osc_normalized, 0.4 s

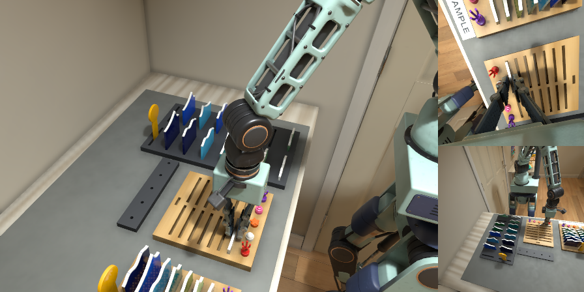R 406 260 65, 0 0 -100, 100 1 0, 13. Base. Camera 308 710 688, 23 -72 -65, -94 -34 4

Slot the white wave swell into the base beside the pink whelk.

[-0.001, -0.001, 0.055, 0.000, 0.000, 0.000, 0.83, 0.000, 0.000, 0.000]
